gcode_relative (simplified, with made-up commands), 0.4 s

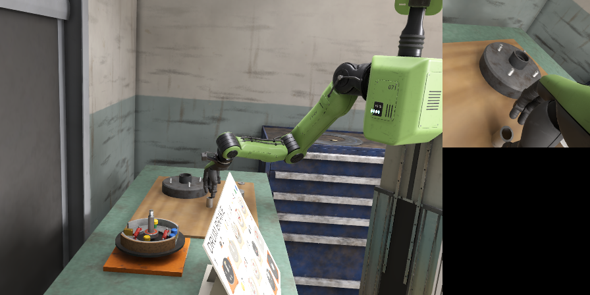R 394 -470 888, 0 0 -100, -21 -98 0, 34, tips 15 22 124, 23 71 125, 6 71 125, -10 40 66. Base. Camera 1133 757 1380, -52 -83 -22, -85 52 6

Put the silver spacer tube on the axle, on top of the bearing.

G91 G1 X1.8 Y0.0 Z-21.7 A0.2 B0.1 C9.7 S34.1
